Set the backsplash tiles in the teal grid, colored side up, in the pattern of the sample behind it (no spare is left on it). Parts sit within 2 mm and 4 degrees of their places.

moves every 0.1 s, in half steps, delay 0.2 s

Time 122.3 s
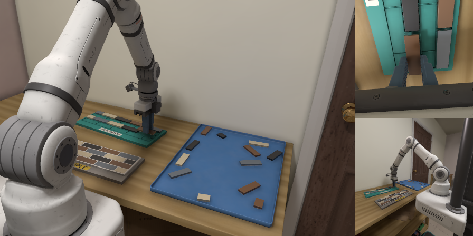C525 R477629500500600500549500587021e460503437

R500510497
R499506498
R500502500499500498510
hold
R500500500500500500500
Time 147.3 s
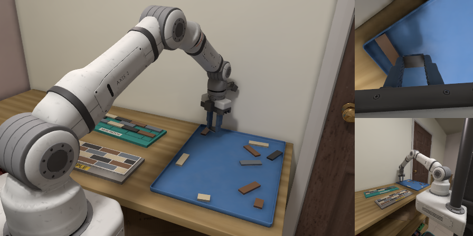C525 R537626505500600500566500425033e492525438

R387496498498484501500
R385500500500484500500
R387504498501484502500
R388506497501484502500
R394508498498484501500
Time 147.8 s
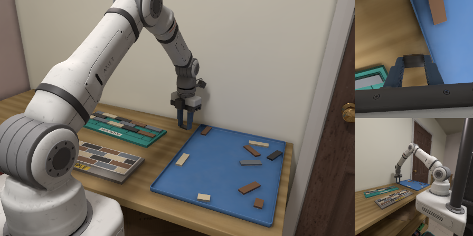C525 R508625505501600500577500436033e478512438

R408508498498482501500
R427508500500482500500
R450504498501486502500
R468502500500492500500
R486502500500496500500
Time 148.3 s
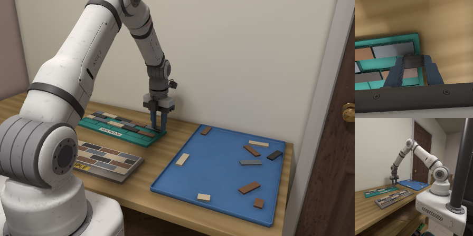C525 R485627504501600500586500448033e465506439

hold
hold
hold
R500504500
R500508500
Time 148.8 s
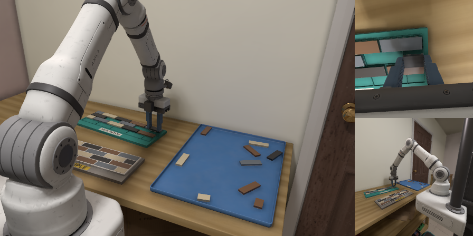C525 R482628504500600500587500451033e463506439

R500514500
R500514500
R500512500
R500508500
R500506500
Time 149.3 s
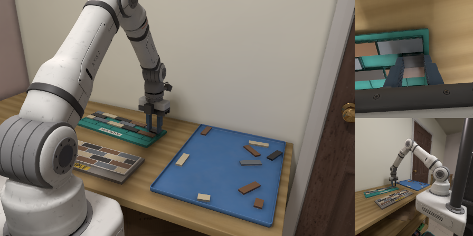C525 R482631504500600500587500451033e463507440

R500502500500500500510
R500500500
hold
hold
hold
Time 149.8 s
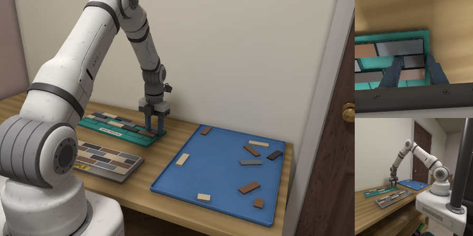C525 R483632504500600500587500451043e463508440

hold
R499490498
R502480499
R511478502
R525482504500500500488
R546486510
R564488511500498500500
